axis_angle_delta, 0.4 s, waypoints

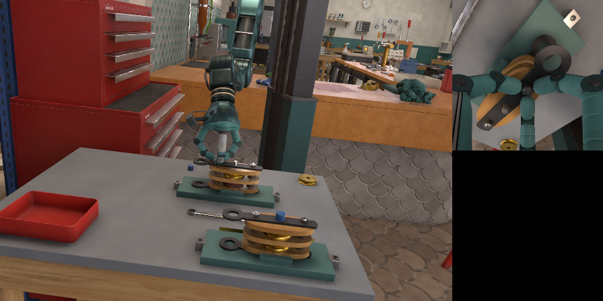R 289 444 940, 0 0 -100, -16 -99 0, 18, tips 0 -17 136, 15 8 136, -15 9 136. Base. Camera 544 1287 1277, -29 -90 -33, -96 28 10

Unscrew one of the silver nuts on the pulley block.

position: 0.0 -0.1 -0.1; rotation: -0.03 0.61 -0.80 0.1; gripper: 0.0; thumb: 0.0 0.8 -0.3; index: -0.9 -0.5 -0.4; middle: 0.9 -0.5 -0.5
base: 0.0 0.0 0.0
